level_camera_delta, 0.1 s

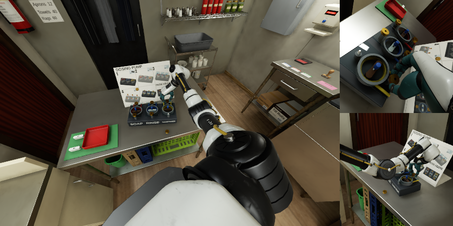R -20 576 596, 0 100 0, -97 0 -24, 18, tips 14 29 124, 23 62 125, 6 62 125, -10 43 55, -22 42 51. Base. Head -40 50. Camera 682, 0 77 64, 100 0 0

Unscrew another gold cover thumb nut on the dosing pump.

R501500500500503500486t500504499i500498499m500498499r500500500l501499501 B500500500
